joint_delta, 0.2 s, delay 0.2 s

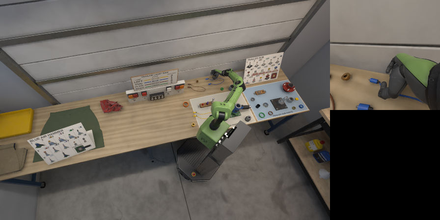R joints -40 94 54 41 144, 435 -649 42, 33 52 -79, 82 -57 -2, 17, tips 17 24 107, 17 69 107, 6 44 75, -10 40 66. Torso joints 552. Base. Camera -13 606 1600, 31 -34 -89, -74 -68 0

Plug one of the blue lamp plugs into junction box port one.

R435569507505582501t500500500m500500500r500499500 T496 B500500500
